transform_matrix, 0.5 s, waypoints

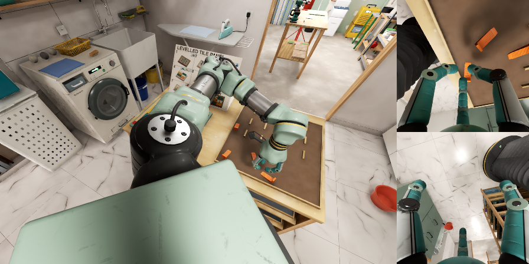R 346 -477 267, 0 0 -100, 0 100 0, 142, tips 0 -82 147, 71 41 147, -71 41 147. L 390 268 83, 0 0 -100, 58 81 0, 22, tips 0 19 147, 17 -9 147, -17 -9 147. Base. Head 71 50. Camera 50 72 644, 21 61 -76, 95 -33 0
right matrix: -1.000 0.000 -0.002 0.346 0.000 1.000 0.001 -0.477 0.002 0.001 -1.000 0.267; gripper: 0.142; thumb: 0.000 -0.082 0.147; index: 0.071 0.041 0.147; middle: -0.071 0.041 0.147
left matrix: -0.814 0.580 -0.004 0.390 0.580 0.814 0.005 0.268 0.006 0.001 -1.000 0.083; gripper: 0.022; thumb: 0.000 0.019 0.147; index: 0.017 -0.009 0.147; middle: -0.017 -0.009 0.147
base: 0.000 0.000 0.000
head: 1.239 0.870

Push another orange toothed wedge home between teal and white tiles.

right matrix: -1.000 0.000 -0.002 0.346 0.000 1.000 0.002 -0.478 0.002 0.002 -1.000 0.267
left matrix: -0.793 0.609 0.004 0.428 0.609 0.793 0.003 0.221 -0.001 0.005 -1.000 0.065; gripper: 0.023; index: 0.017 -0.010 0.147; middle: -0.017 -0.010 0.147
head: 1.238 0.870
